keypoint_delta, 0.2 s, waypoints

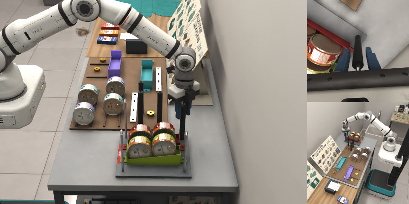R 116 916 1358, 0 100 -1, 79 0 61, 34. Base. Camera 1044, 0 54 84, 100 -1 0

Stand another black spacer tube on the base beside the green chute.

R498478501 B500500500
